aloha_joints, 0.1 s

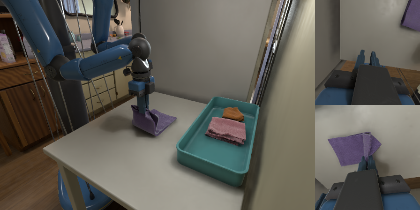R joints -23 11 100 1 -109 26, 466 -49 899, 2 2 -100, -5 -100 -2, 8. L joints -3 -27 134 -1 -97 2, 301 208 892, 18 0 -98, -1 -100 -1, 20. Torso joints 732. Base. Camera 824 -530 1218, -47 76 -45, 85 53 0
[-0.046, -0.475, 2.336, -0.013, -1.685, 0.037, 0.21, -0.402, 0.185, 1.741, 0.010, -1.897, 0.457, 0.09, 0.732, 0.000, 0.000, 0.000]

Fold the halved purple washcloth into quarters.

[-0.045, -0.475, 2.336, -0.012, -1.684, 0.036, 0.21, -0.536, 0.267, 1.632, -0.068, -1.908, 0.564, 0.06, 0.732, 0.000, 0.000, 0.000]
